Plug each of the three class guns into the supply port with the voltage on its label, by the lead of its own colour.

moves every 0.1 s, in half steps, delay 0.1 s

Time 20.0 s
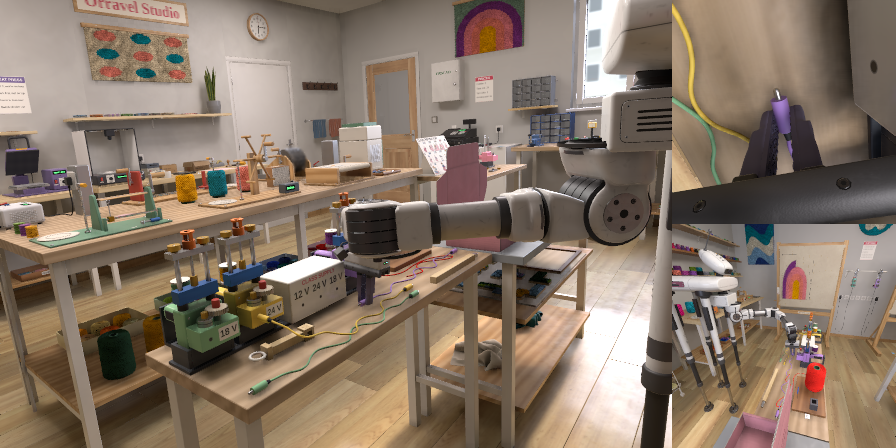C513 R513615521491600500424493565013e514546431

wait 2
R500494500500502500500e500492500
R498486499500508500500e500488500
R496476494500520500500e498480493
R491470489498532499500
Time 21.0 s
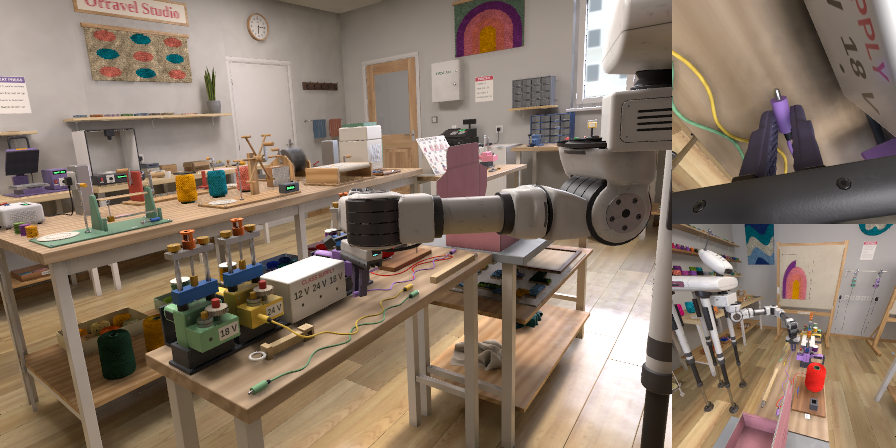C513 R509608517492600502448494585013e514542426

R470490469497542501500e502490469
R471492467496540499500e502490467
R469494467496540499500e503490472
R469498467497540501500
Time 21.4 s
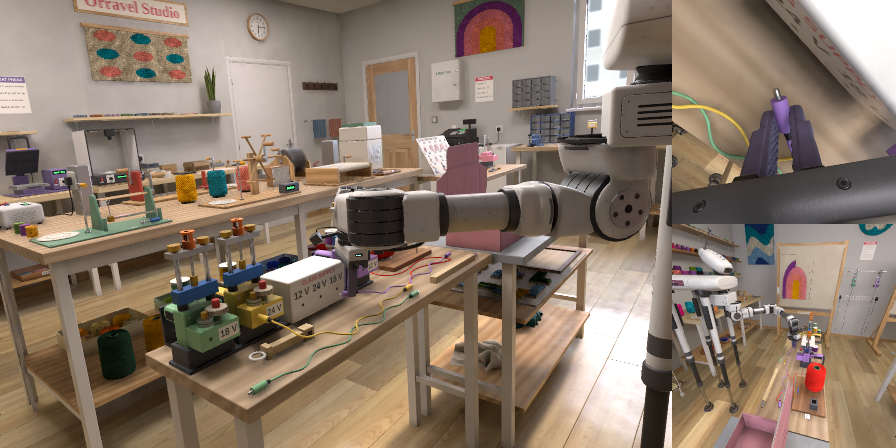C513 R503605511493600502475496597012e514540420

R469498467497542501500
R469494467497542501500
R468498469498540499500
R468500469498540499500
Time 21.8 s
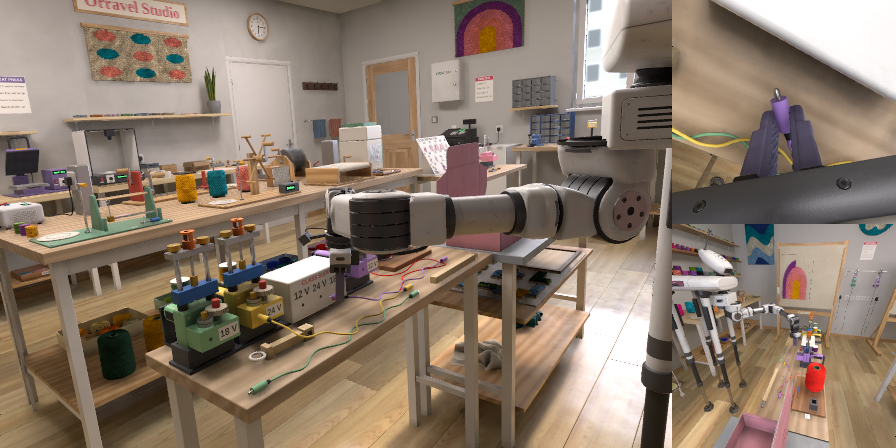C513 R497605504493600503504497600012e515540413

R470500469498542499500e505494478
R468500469497542501500
R466502468497540501500
R468502469497540501500
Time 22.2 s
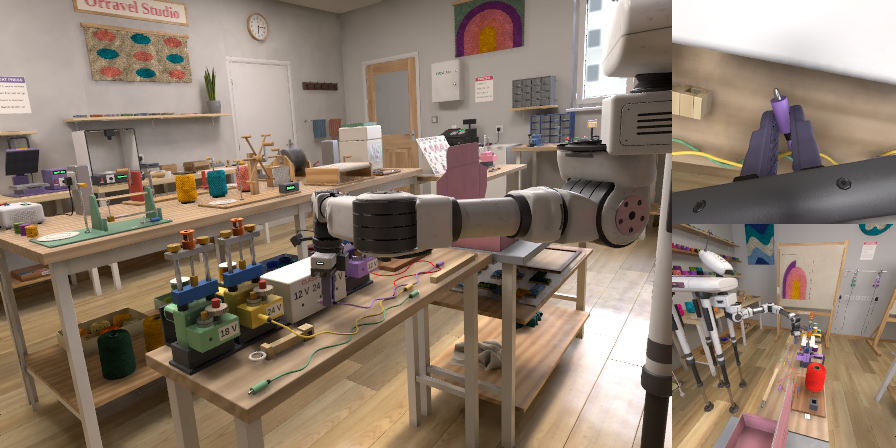C513 R490605498494600504533498594012e516540408

R469506473497540501500
R473504479497540501500
R479504487496536499500e502496494
R487504494498528499500
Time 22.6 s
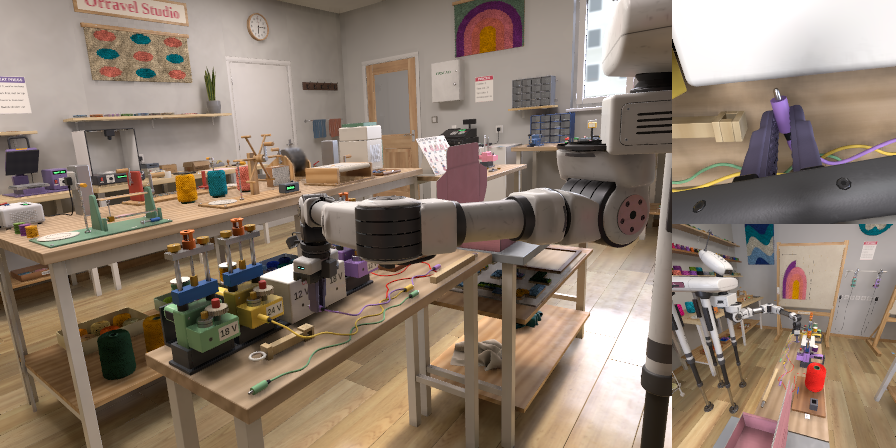C513 R484606493495600504558500581012e517541405

R494502498497516501500
hold
hold
hold
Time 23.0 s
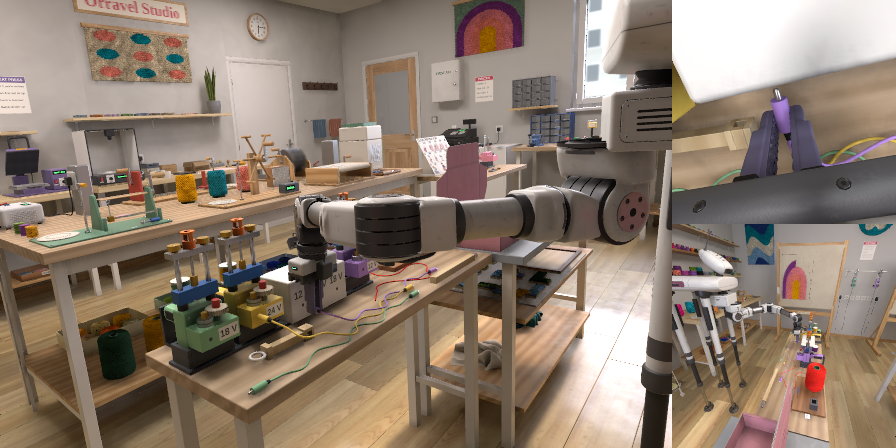C513 R483606492496600503566501575012e517540405

R498500512
R497502522
R494502523
R491500514
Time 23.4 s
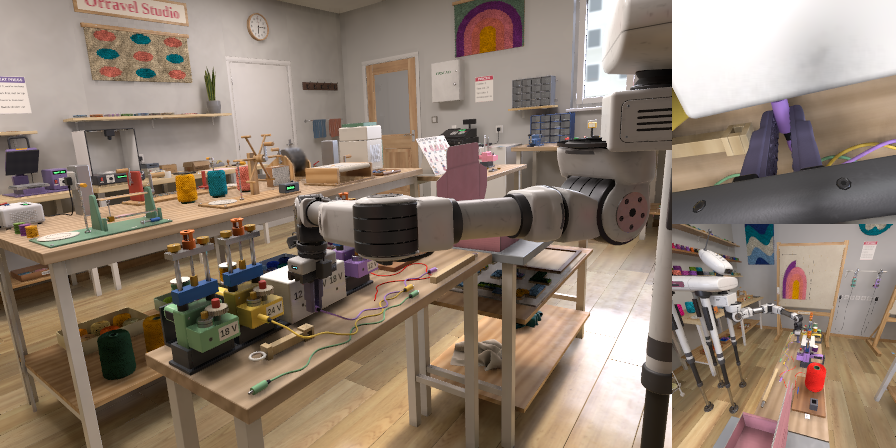C513 R483606495496600503566501575012e516541407

R489500509
R489500509
R491500510
R489498509502500501500
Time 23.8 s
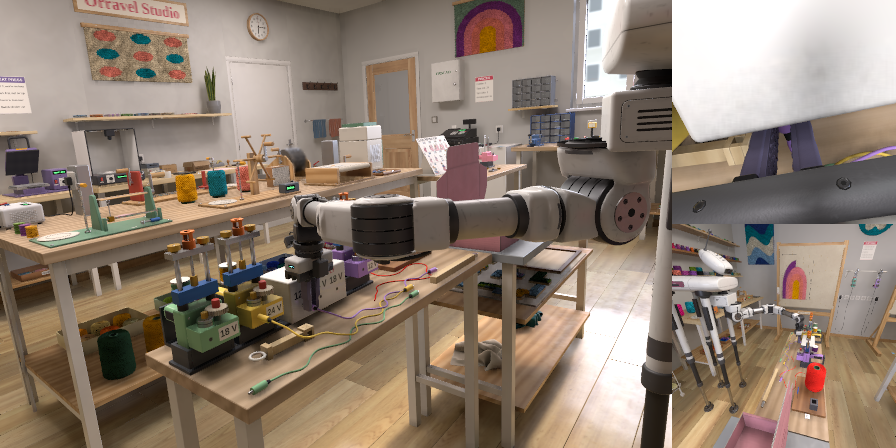C513 R481606497496600503566501575012e516541410

R488500511
R486500512
R488500511
hold
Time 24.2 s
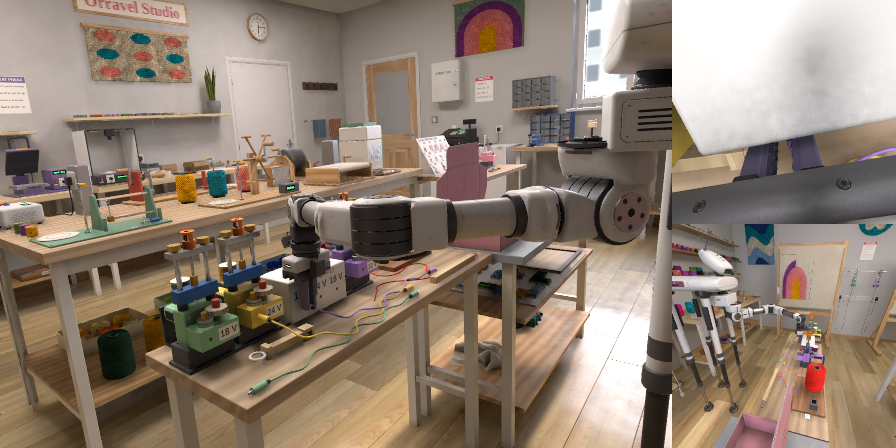C513 R479606498497600502566500575012e515542412

hold
R497500501
R503500497
hold
hold
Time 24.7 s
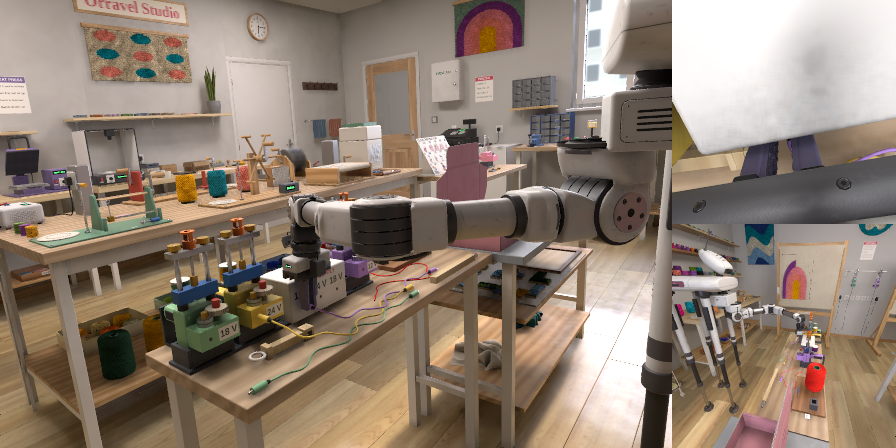C513 R479606498496600503566500575012e515542412

hold
R500500500500500500500
hold
hold
hold
R501500498500500500512
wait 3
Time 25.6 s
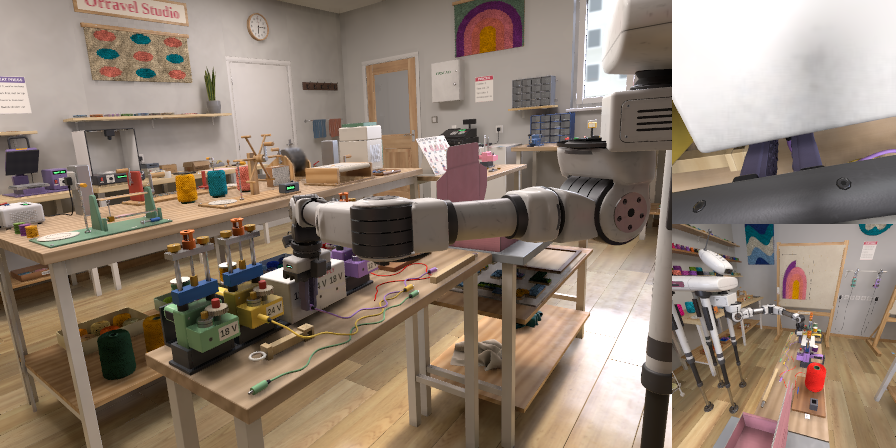C513 R479607498495600504566500575012e516542411

hold
hold
R500496500500504500500
R503486499501514498500
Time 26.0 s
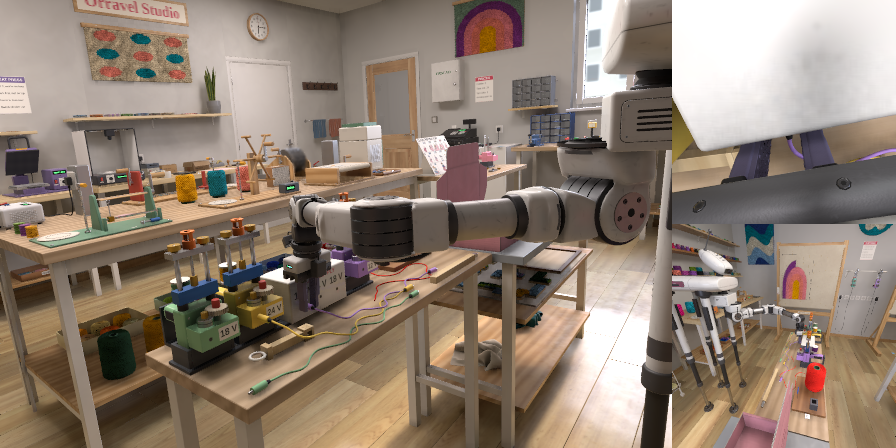C513 R479607498495600504566500575024e516542411

R510478501501524498500
R526474511500532500500
R544478521497536501500
R558486528498538499500
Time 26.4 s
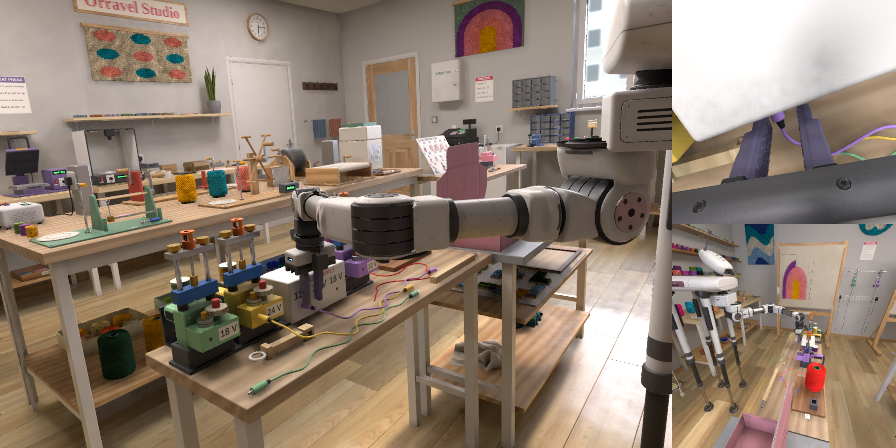C513 R483602499496600504579500562024e516541410

R563494531500538500500e498490512
R565498532500540500500
R565498532500540500500
R565500532500538500500
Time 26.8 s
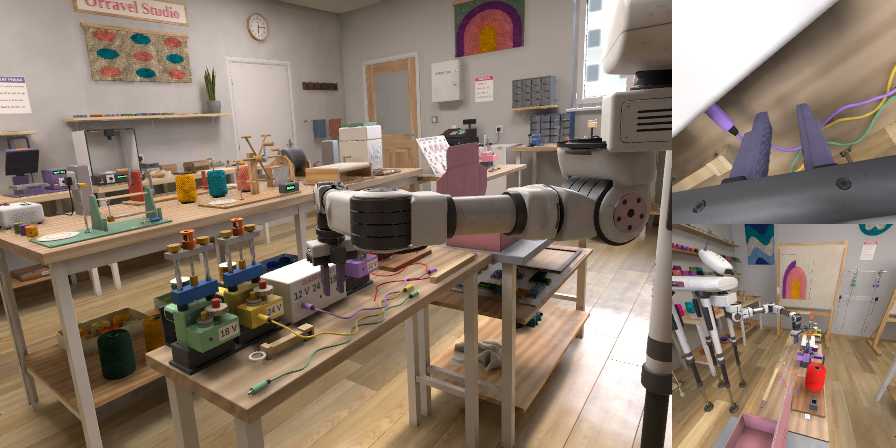C513 R496601505497600505593501538024e515539412

R565500532500538500500
R565500532500538500500
R565502532501538498500e497496528
R563504531501538498500
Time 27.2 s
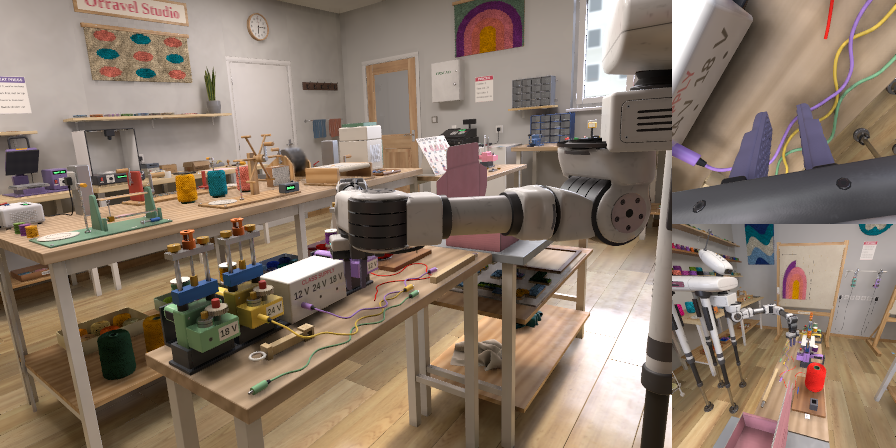C513 R510601511499600505599501511024e515540417

R565504532500540500500
R565504532500540500500
R565504532500540500500
R564504529500538500500
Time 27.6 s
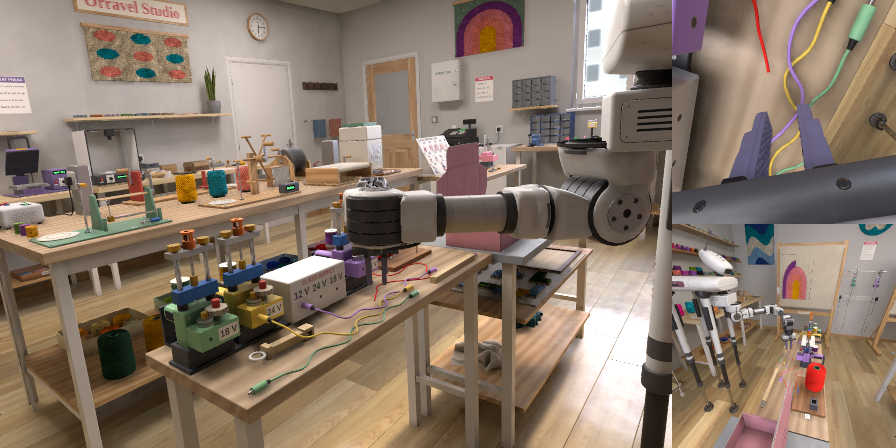C513 R523602518501600505599500483024e514540423

R566506530500538500500e500502540
R565506532500538500500e501498542
R561508531500538500500
R556508527500538500500
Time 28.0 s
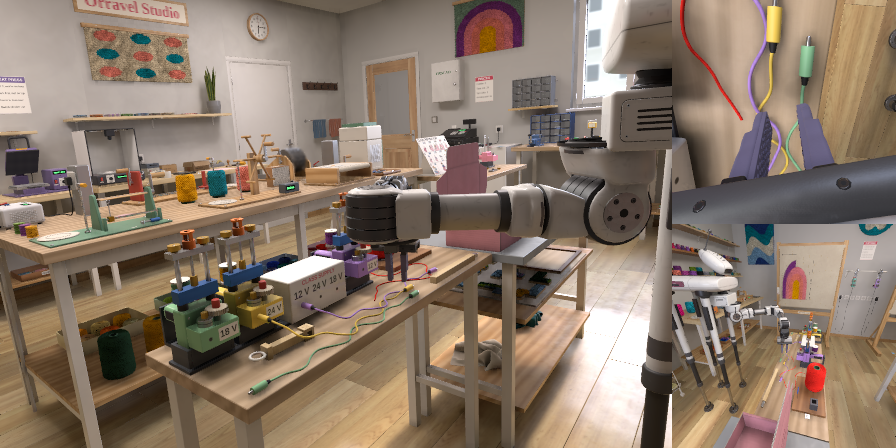C513 R536603524502600505590501456024e514540431

R546506521500536500500
R531506514500532500500
R516506508500524500500
hold
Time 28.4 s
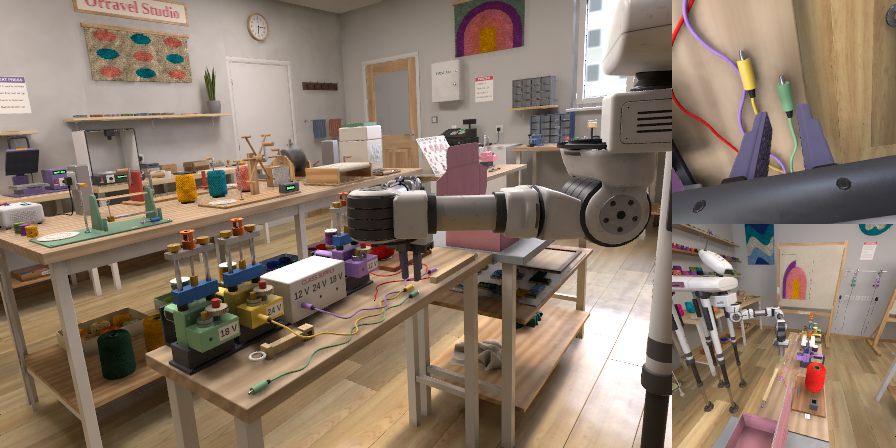C513 R545604528503600504577501436024e515542438

hold
R500500500
hold
R500504500
R499514497
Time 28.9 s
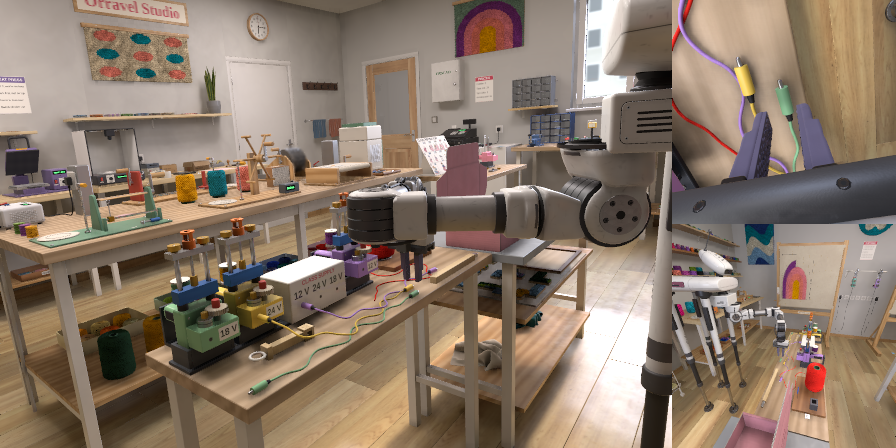C513 R545604528503600504575501434024e515543439

R497526495
R497536495500498500500e497512497
R499540497
R500536500500498500500
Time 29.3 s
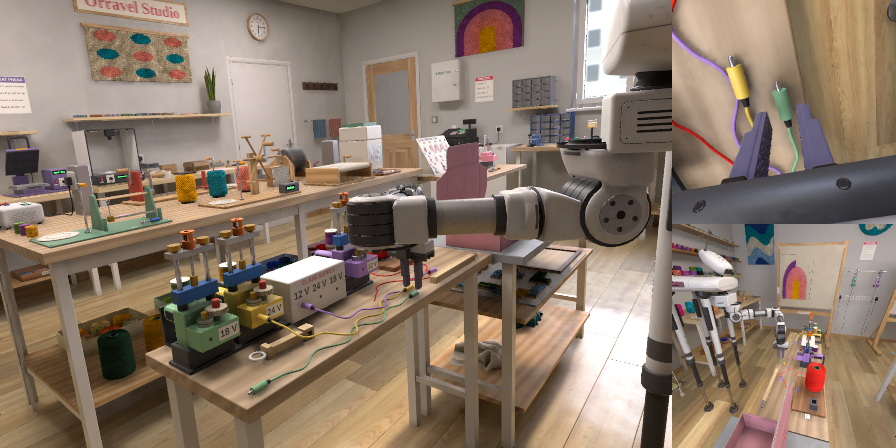C513 R545610527503600504576500434024e515545438

R502530501500498500500
R502518501
R500510500500498500500
hold
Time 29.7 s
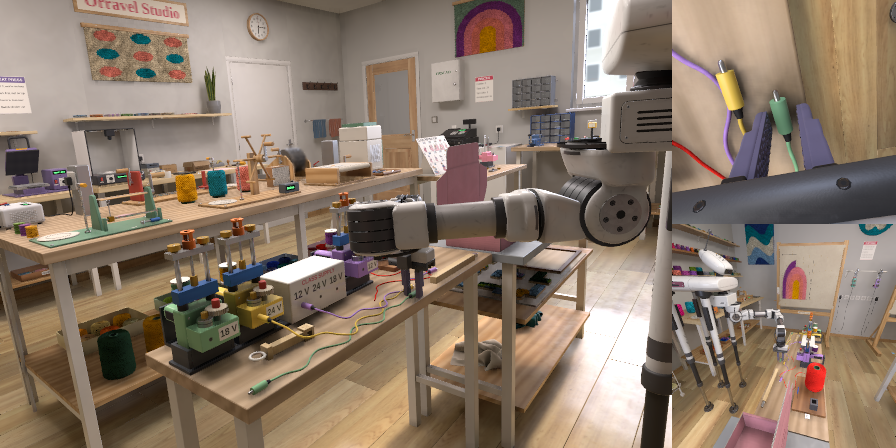C513 R545615527503600504576500435024e515548439

hold
R500500500500500500476
hold
hold
hold
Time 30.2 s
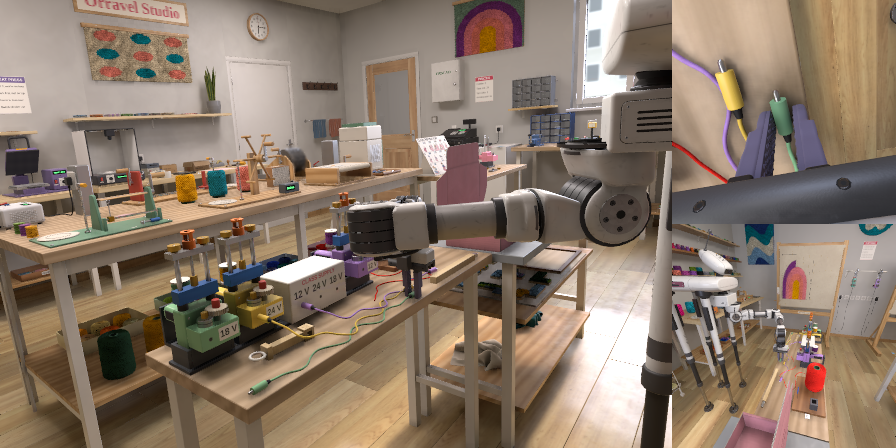C513 R545616527503600504577500436013e515548439

hold
hold
R500494500500498500500
R498488499500492500500
R489480496500480500500
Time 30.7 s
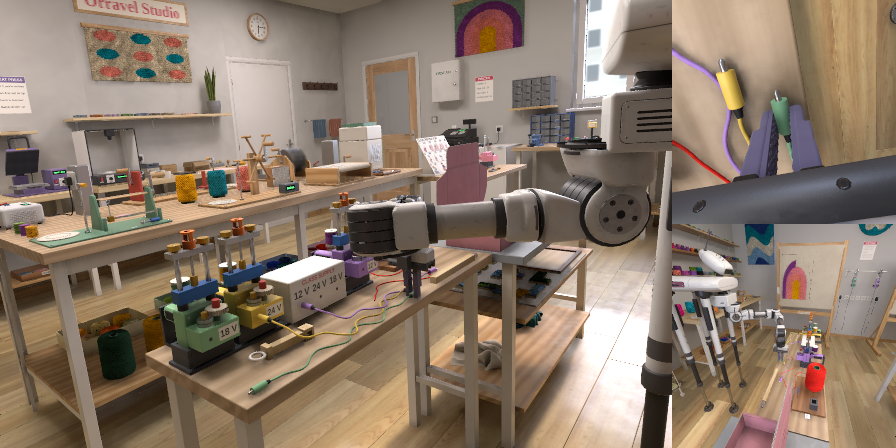C513 R545615527503600504577500436012e515548439

R479478493500470500500e498484487
R468478489500462500500e498486480
R462482488500460500500e497488476
R460488487501460498500e495494477
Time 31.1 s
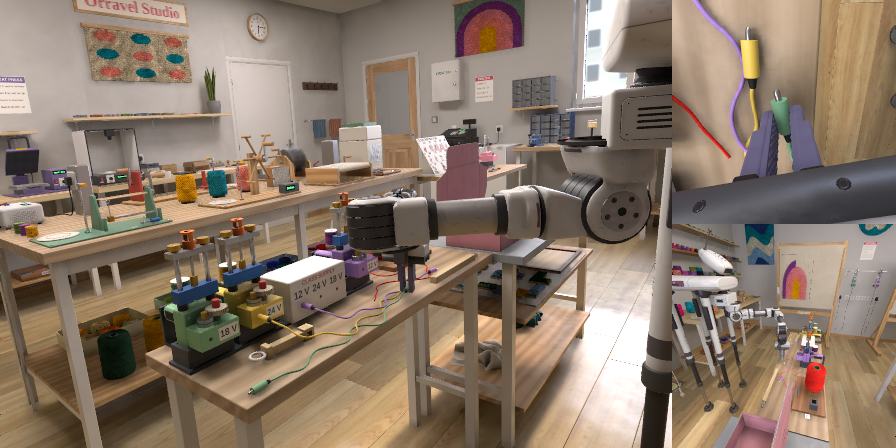C513 R540611526502600505589500455012e515545436

R460490487501460498500e499494479
R458490486500460500500
R458492486500460500500
R458492488500460500500
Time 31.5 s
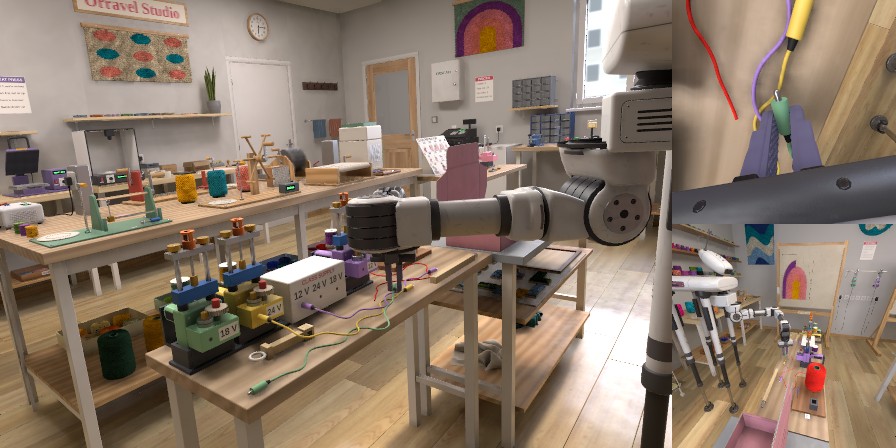C513 R532609523501600505598500482012e514544431

R458494486500460500500
R458496486500460500500
R458496486500460500500e499494485
R456496486500460500500e500492487
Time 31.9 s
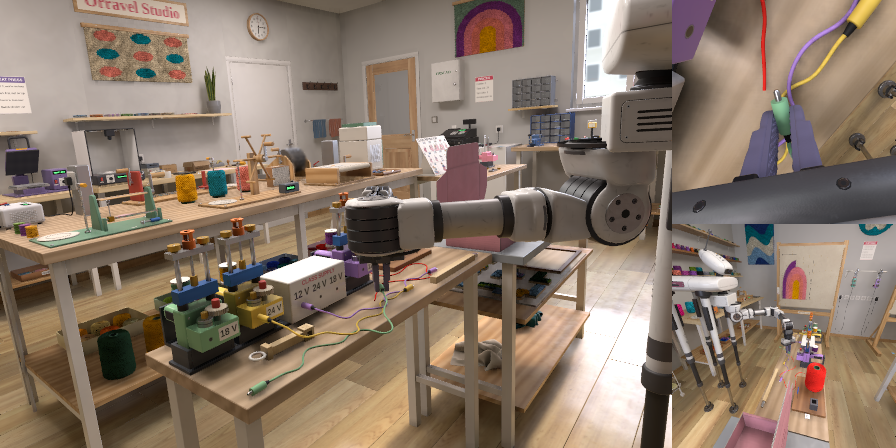C513 R523607520500600506599500511012e514544427

R458496486500462500500e501492485
R458496488500462500500e501494492
R458496488500460500500
R458496488500460500500
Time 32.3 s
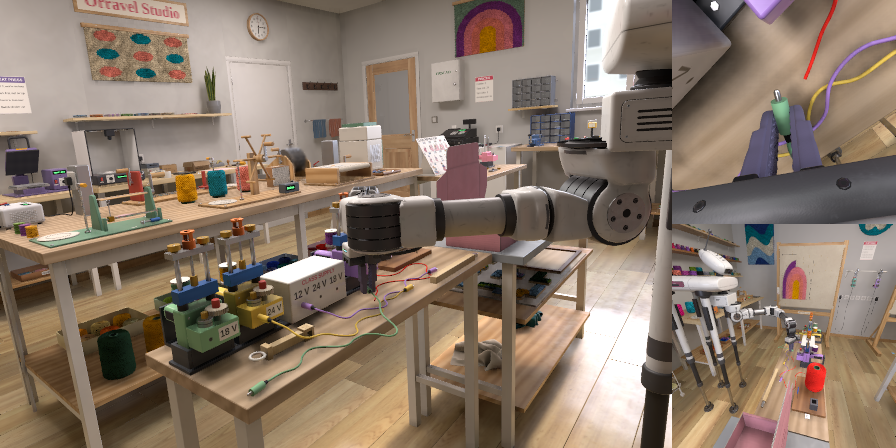C513 R514607518498600505592500538012e514543424

R458498488500460500500
R461500491499460502500
R466500493499462502500
R476500496500466500500e500496500
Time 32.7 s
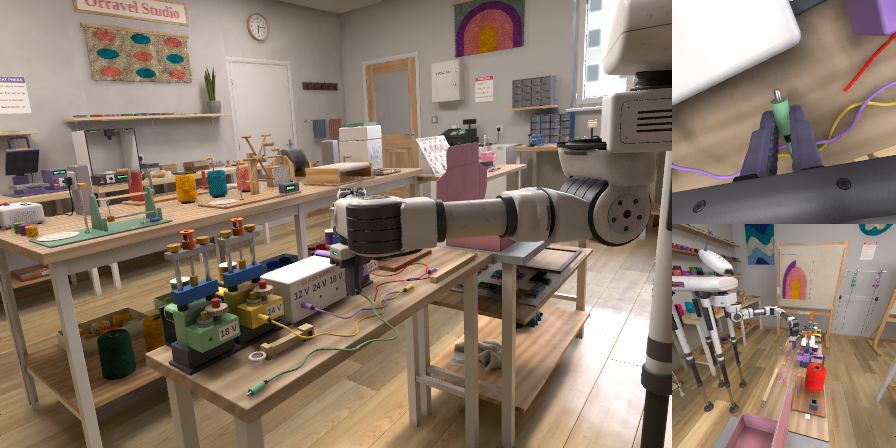C513 R506606516496600504577500563012e514543423

R485502499500474500500e500496500
R494502500500484500500e497496503
hold
hold
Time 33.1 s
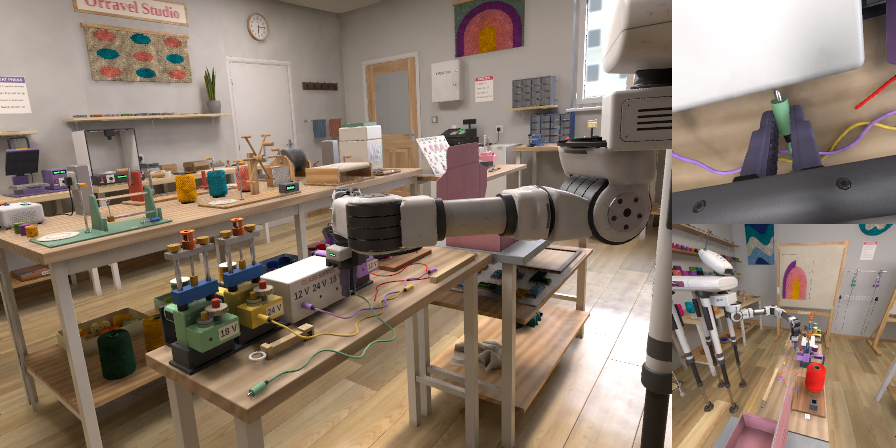C513 R503607516496600503566501575012e514543423

hold
hold
hold
hold
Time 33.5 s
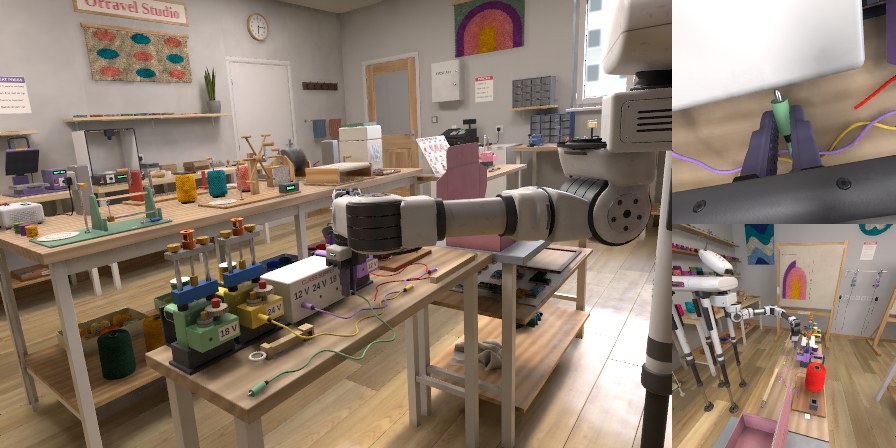C513 R503607516496600503566500575012e514542423

hold
hold
hold
R498500512
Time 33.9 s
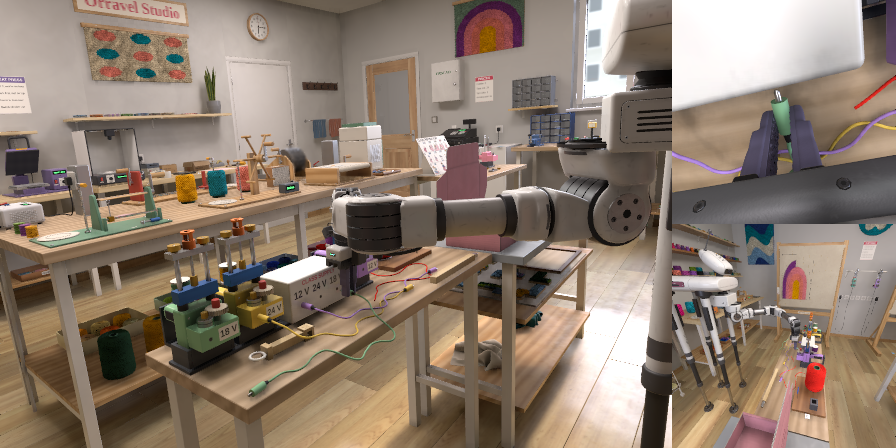C513 R503607516496600503566500575012e514543423

R495502522
R493502521
R489500513
R489498509
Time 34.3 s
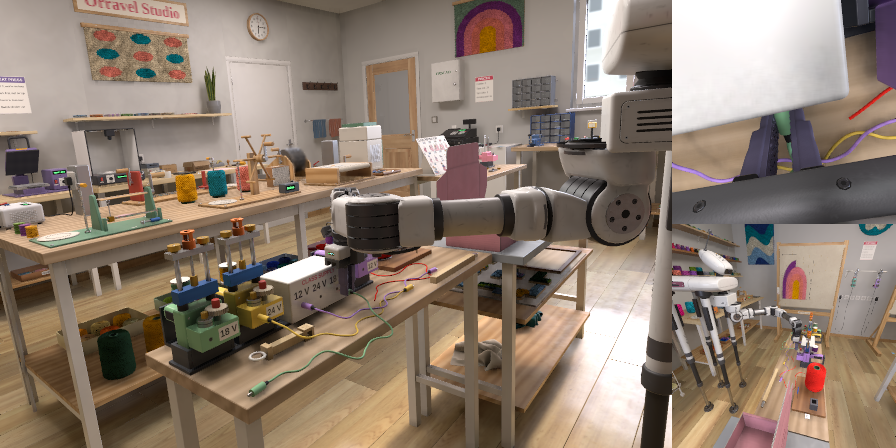C513 R502607519496600503566501575012e514543426

R489500509
R489500509
R489500509
R486500512
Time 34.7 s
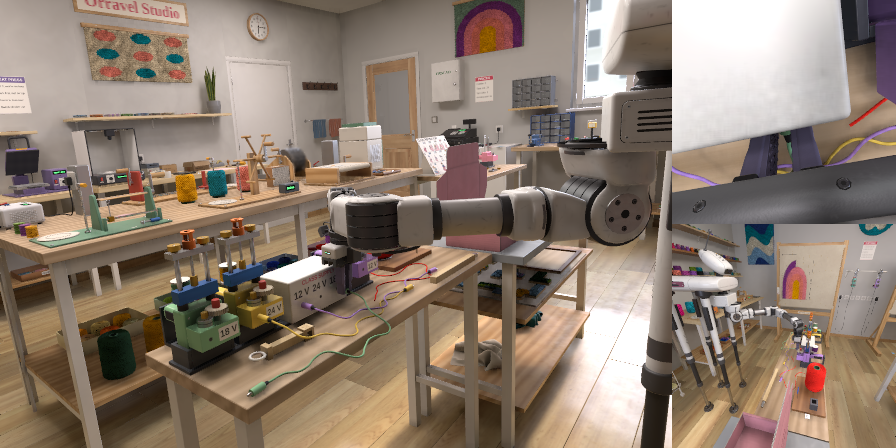C513 R500607520497600503566500575012e514543428

R485500514
R486500512
hold
hold
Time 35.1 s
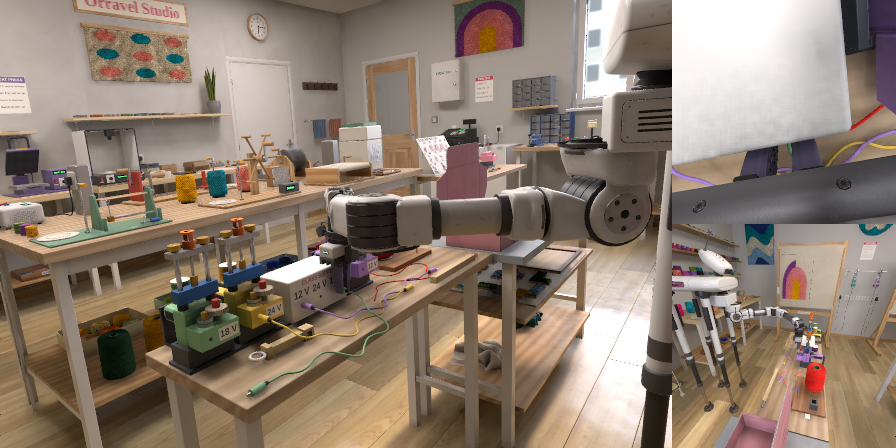C513 R500607521497600502566501575012e514544430

R497500501
R503500497
hold
hold
R500498500500500500500
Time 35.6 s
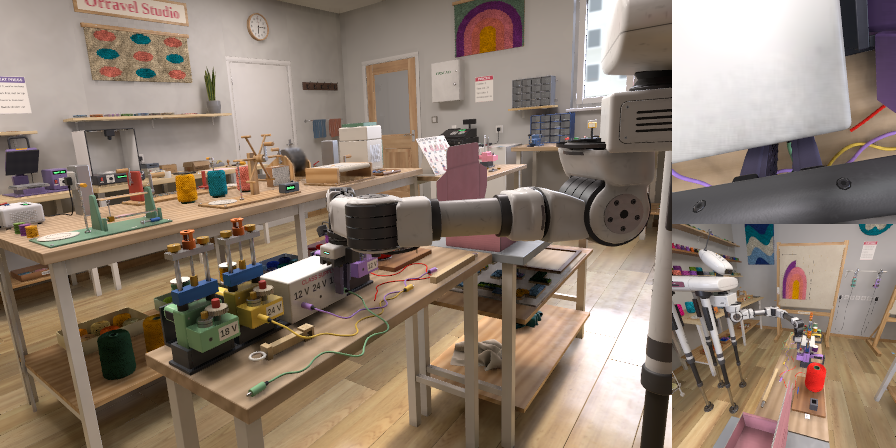C513 R499607521495600503566500575012e514544429

hold
hold
hold
R500500500
hold
hold
hold
R500500500500500500512
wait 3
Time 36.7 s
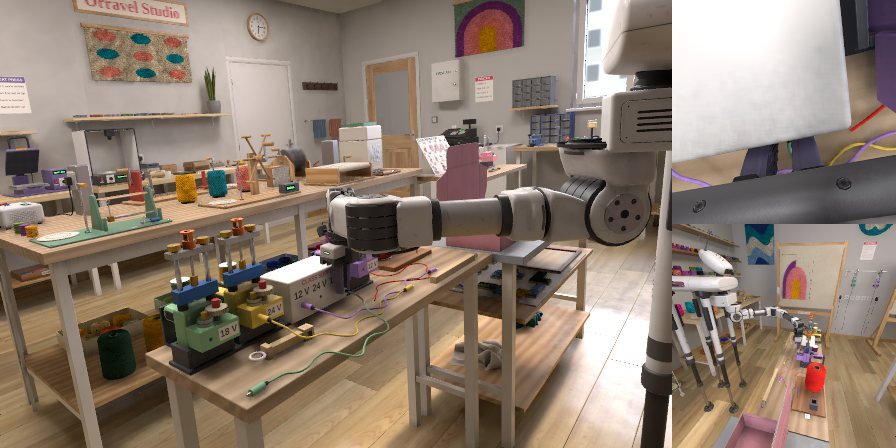C513 R499607521496600503566500575015e514544429

hold
R501492498500494500500
R503478497500484500500
R495468477501474498500
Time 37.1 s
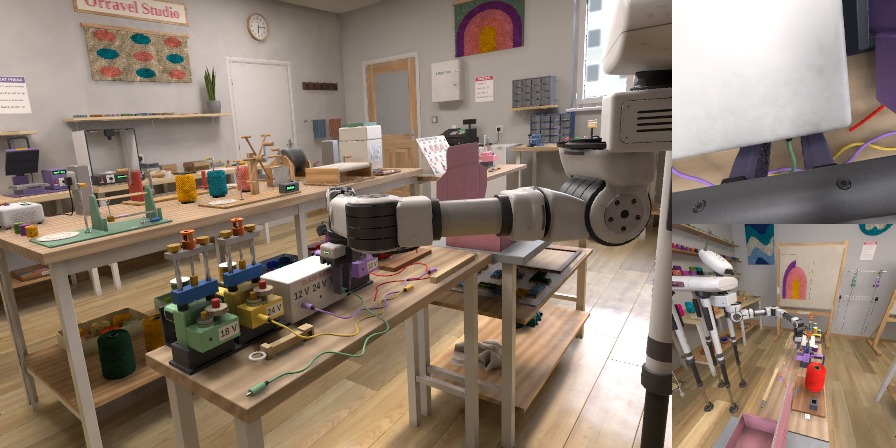C513 R500605521495600503562500578024e514543429

R480466447501466498500
R465470421500460500500e504482430
R460476411500460500500e507478427
R459482407500460500500
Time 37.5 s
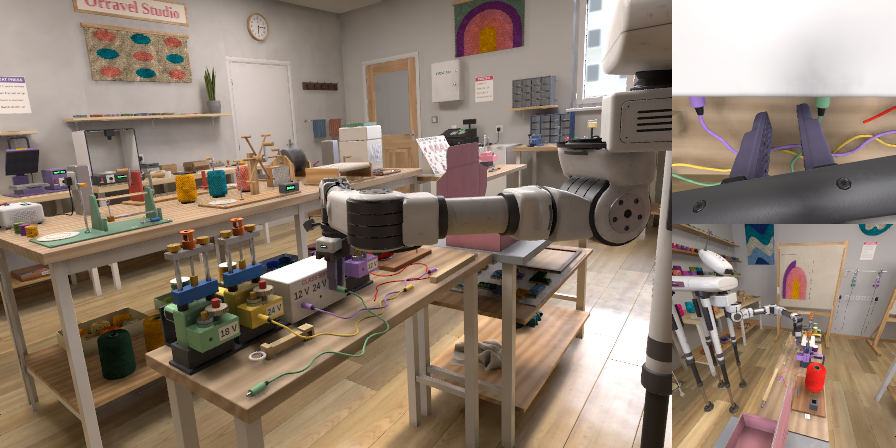C513 R495599510495600503543500590024e514541421

R459486407500460500500
R459486407498460499500
R461488407498460499500e517492434
R461490407500460500500e522486432
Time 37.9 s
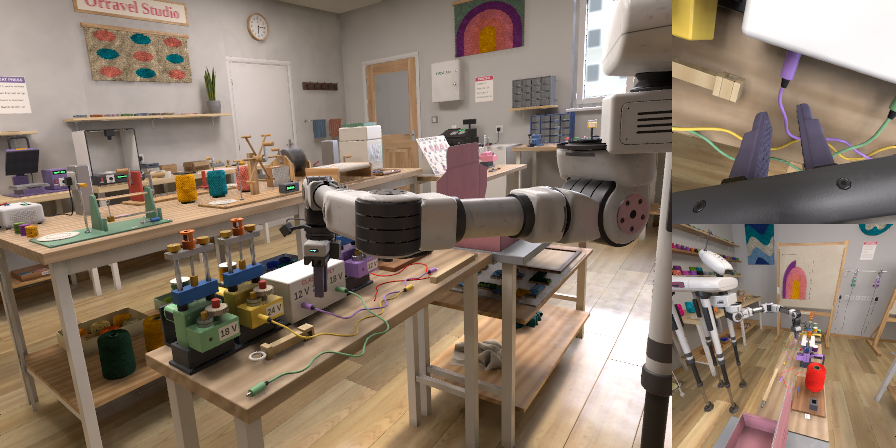C513 R486596491495600501516500599024e517539405

R460492405500460500500e523488436
R460494405500460500500e523496442
R459492407500462500500e524496445
R460496405500462500500e526496447
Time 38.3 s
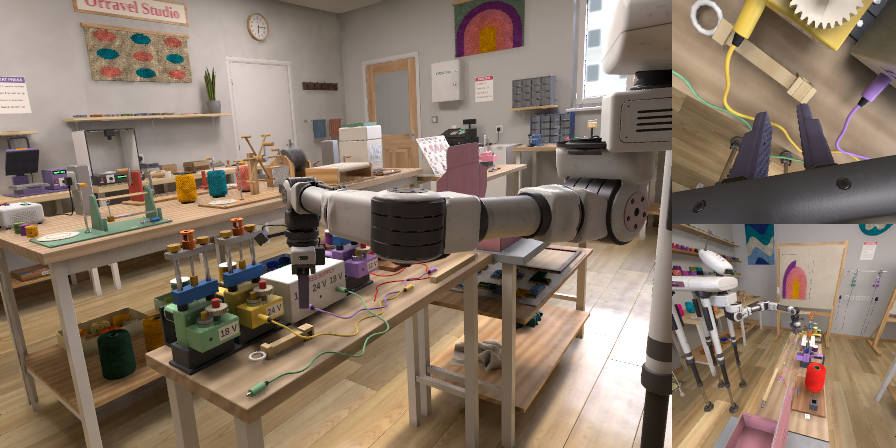C513 R478594471494600499487500599024e522537392

R460498405500460500500e523498455
R460502405500460500500e525498456
R459506407500460500500
R459510407500460500500
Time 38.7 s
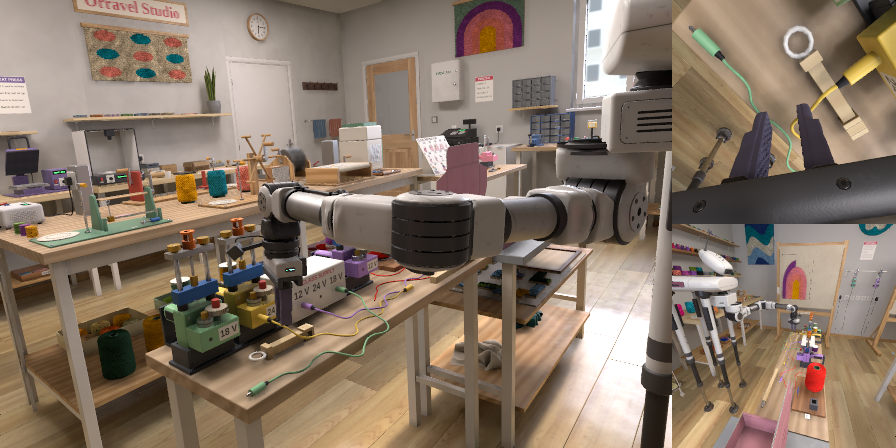C513 R469594452495600498460500592024e527537382

R461518407500460500500
R466528417498460499500e516510476
R472538432498460499500e509512486
R481538456500464500500e508514490
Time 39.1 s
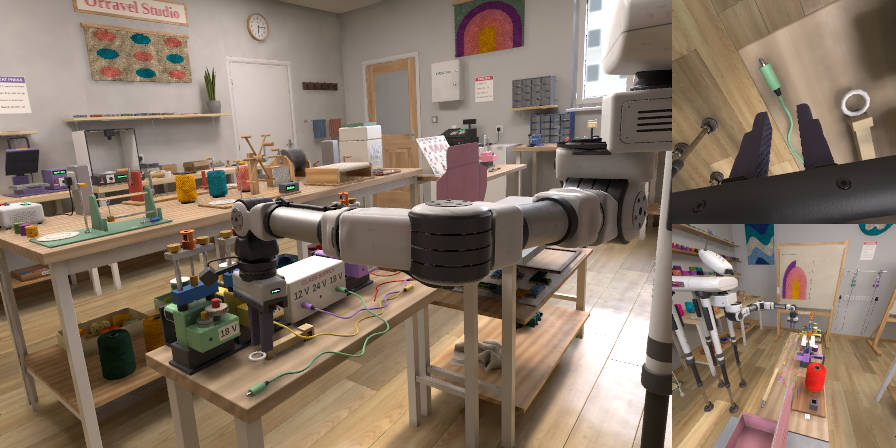C513 R462599434496600496435500576024e531539375

R489532475500470500500
R496518492500480500500
R500506500
hold
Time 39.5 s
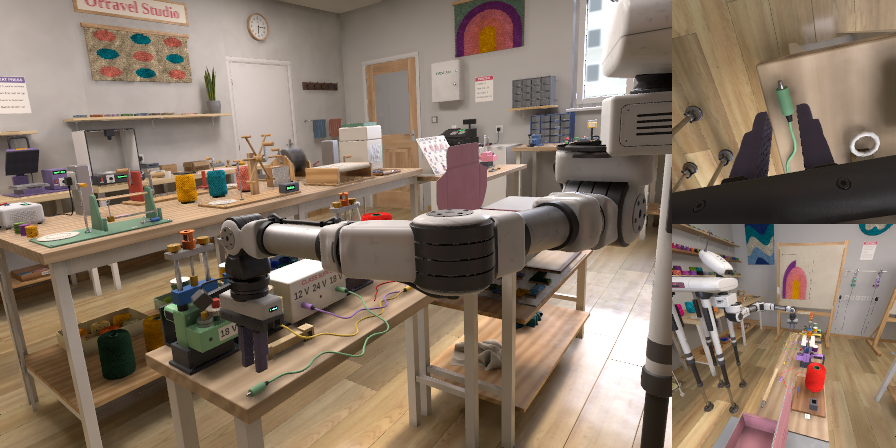C513 R459604430497600496422500563024e531542374

R500502500
hold
R500500500
R500502500
R501510503
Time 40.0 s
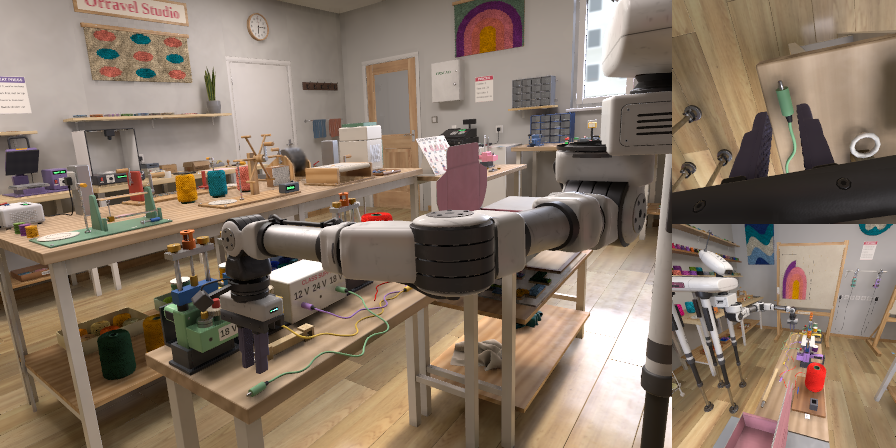C513 R459605429497600496422500563024e531542374

R503524505
R503534505
R501540504
R499536502
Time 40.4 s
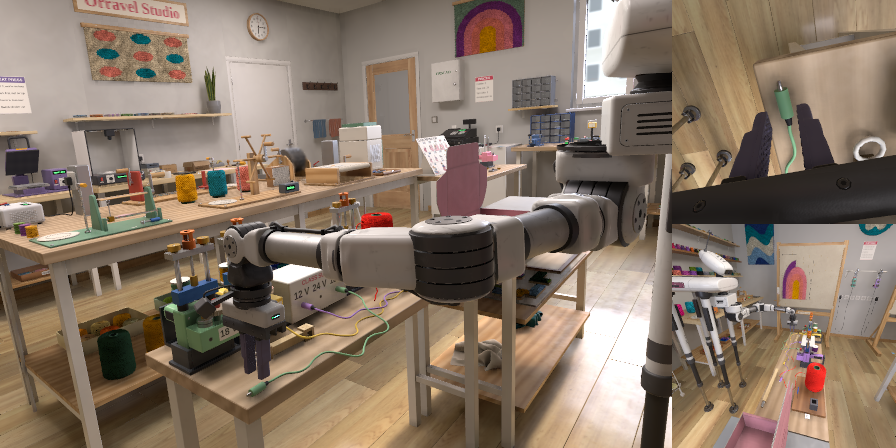C513 R460609430497600496422500563024e531544374

R500532500
R501522498
R501512498
R500504500
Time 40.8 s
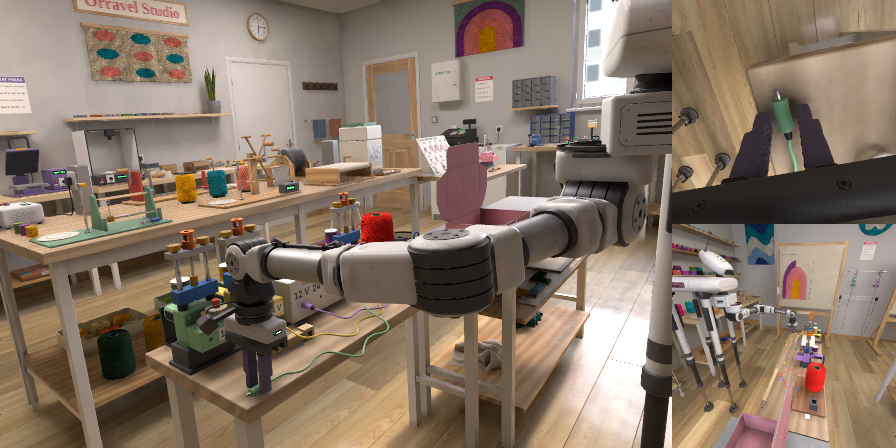C513 R460615430497600496422500563024e531548375

hold
R500500500500500500476
hold
hold
hold
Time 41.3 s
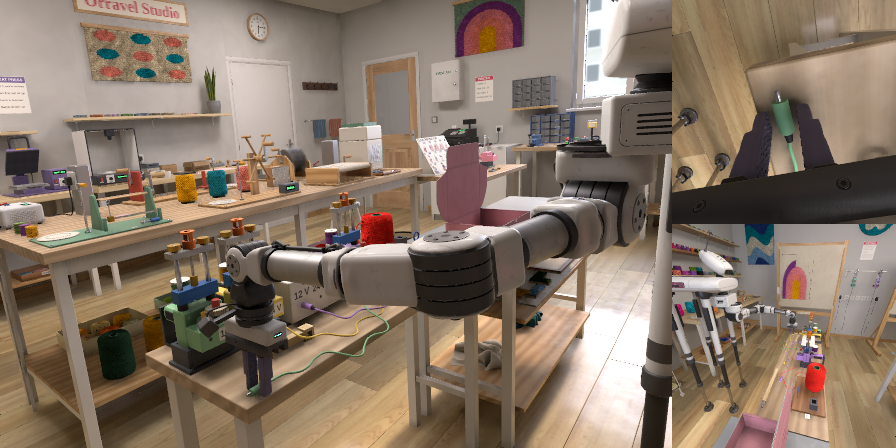C513 R460616430497600496422500563024e531548374

hold
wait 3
R500498500500502500500
R500494500500508500500
R497486501500518500500e499486496
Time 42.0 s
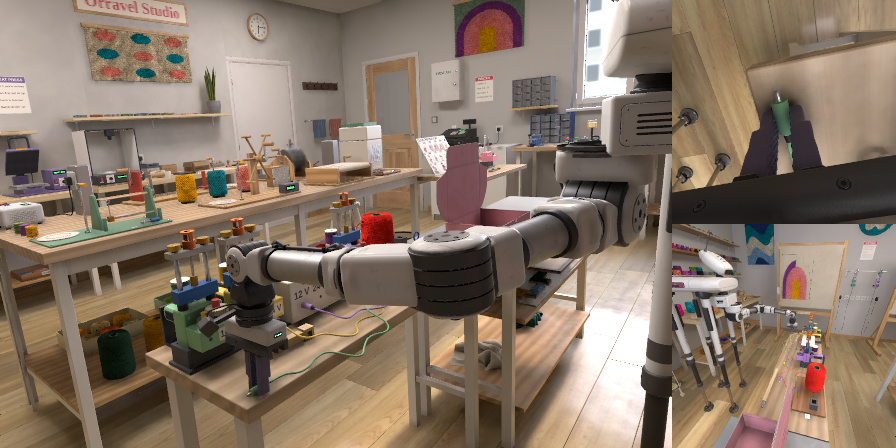C513 R460616430497600496423500563013e531548374

R497480501500530500500e497482501
R494478504500536500500
R490480505500538500500
R487482506500538500500
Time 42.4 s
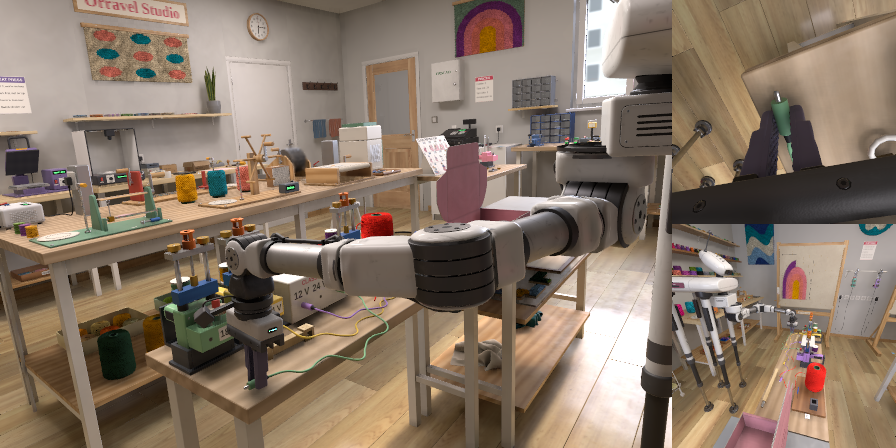C513 R459612431496600497436500577013e531546374

R487482506500538500500
R485482508499538502500
R484484510499538502500e492486512
R484484510500538500500
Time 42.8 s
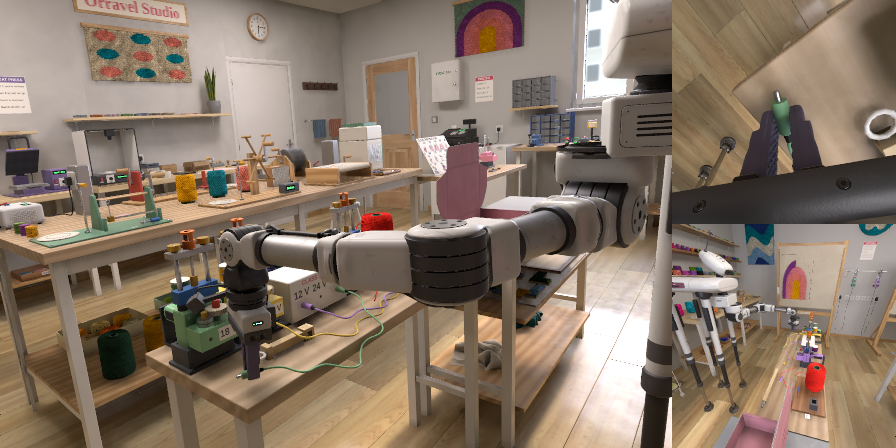C513 R457609432495600498459500591013e530545376

R483484507500538500500
R483486507500536500500
R482488509498536499500
R484488511498538499500
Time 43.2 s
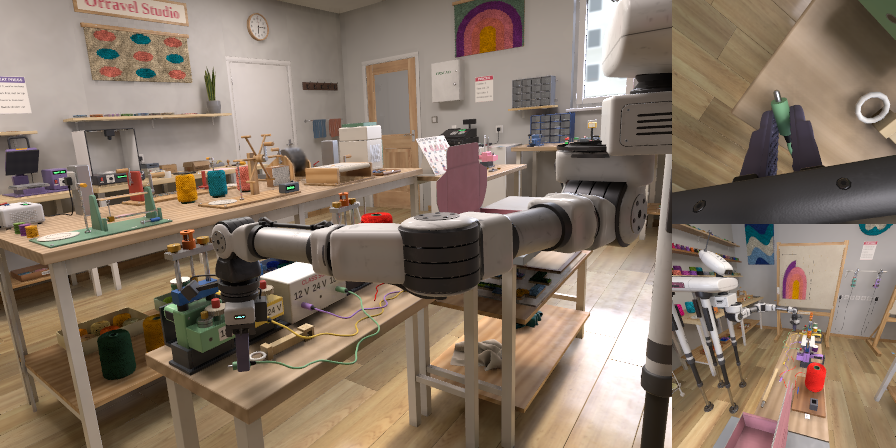C513 R453605434495600499485500599013e528543379

R482488509499538502500
R482488509499538502500
R482488509500538500500e493492515
R482488511500538500500e487490521
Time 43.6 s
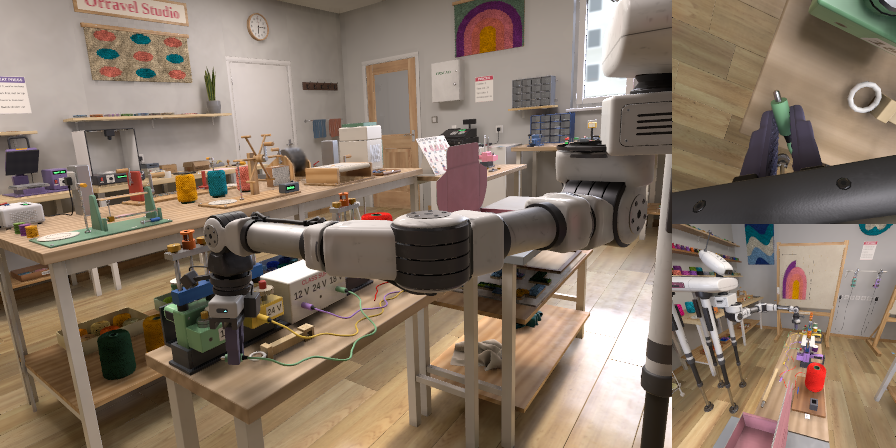C513 R450603436494600500512500599013e526543382

R482490511500538500500e489492520
R482492511500538500500
R482492511500538500500
R484492511499538502500
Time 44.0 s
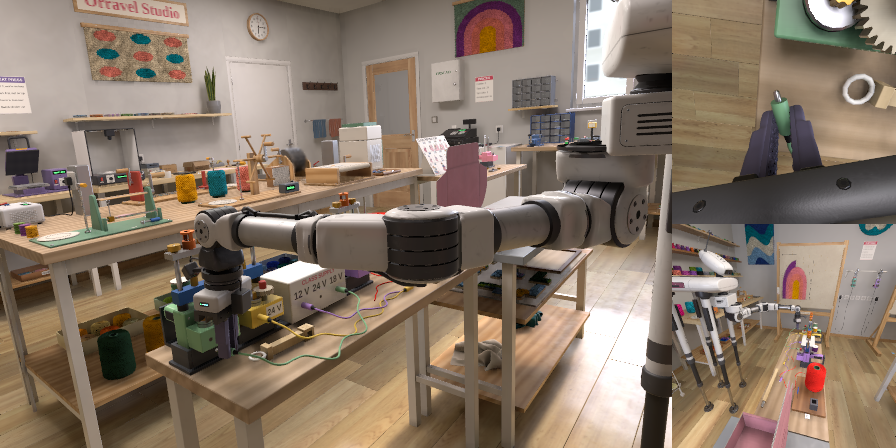C513 R446601438495600502538500592013e524542386

R486496510499536502500
R489500507500532500500
R492500504500526500500
R497500501500514500500
